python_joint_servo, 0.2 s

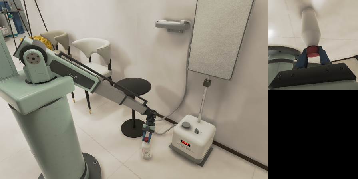R joints 28 48 208 212 -24 -78 149, 525 -352 209, -58 -14 -80, 24 -97 0, 37. Camera -287 -874 1231, 69 53 -49, 60 -80 -3
arm.servo_j([0.490, 0.836, 0.208, 0.212, -0.421, -1.366, 2.607])
arm.gripper.move(0.037)

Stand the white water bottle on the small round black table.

arm.gripper.move(0.000)
